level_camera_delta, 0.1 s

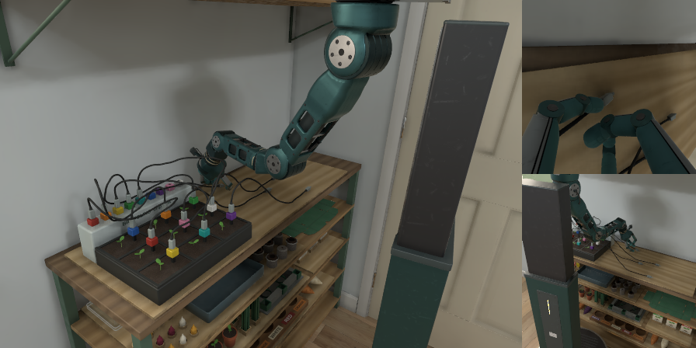R -139 576 1231, 13 77 63, 93 -32 19, 36, tips 0 -17 147, -17 -10 115, -37 21 152. Base. Camera 1476, 1 41 91, 100 -3 0

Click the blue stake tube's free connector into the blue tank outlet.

R500500500500500500487t500507500i505503512m514492501 B500500500
